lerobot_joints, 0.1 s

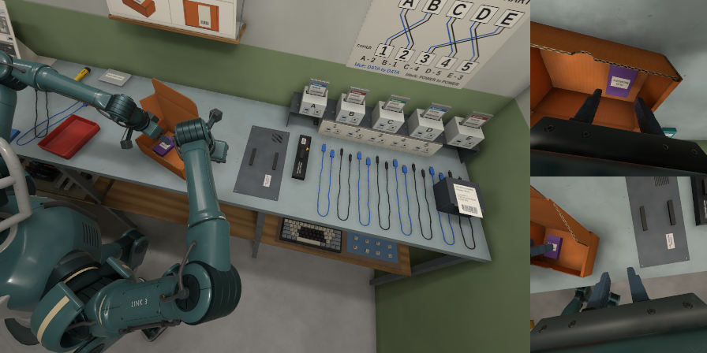R joints 141 42 -118 101 -62 72 24, 480 -161 182, 32 18 -93, 47 -88 -1, 30. L joints 124 30 -114 107 -84 71 75, 486 107 66, 35 2 -94, -4 100 1, 57. Torso joints 247. Base. Camera 210 -493 779, 46 25 -86, 59 -81 8
{"right_j1.pos": 140.6, "right_j2.pos": 41.6, "right_j3.pos": -118.4, "right_j4.pos": 101.5, "right_j5.pos": -61.8, "right_j6.pos": 71.7, "right_j7.pos": 24.4, "right_grip.pos": 27, "left_j1.pos": 123.9, "left_j2.pos": 29.7, "left_j3.pos": -114.3, "left_j4.pos": 106.8, "left_j5.pos": -83.6, "left_j6.pos": 71.4, "left_j7.pos": 75.5, "left_grip.pos": 52, "t1.pos": 247.4, "forward.pos": 0.0, "left.pos": 0.0, "turn_left.pos": 0.0}

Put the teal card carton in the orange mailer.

{"right_j1.pos": 140.6, "right_j2.pos": 41.6, "right_j3.pos": -118.4, "right_j4.pos": 101.5, "right_j5.pos": -61.8, "right_j6.pos": 71.7, "right_j7.pos": 24.4, "right_grip.pos": 27, "left_j1.pos": 127.1, "left_j2.pos": 30.3, "left_j3.pos": -111.5, "left_j4.pos": 106.1, "left_j5.pos": -79.6, "left_j6.pos": 75.4, "left_j7.pos": 73.7, "left_grip.pos": 52, "t1.pos": 247.4, "forward.pos": 0.0, "left.pos": 0.0, "turn_left.pos": 0.0}
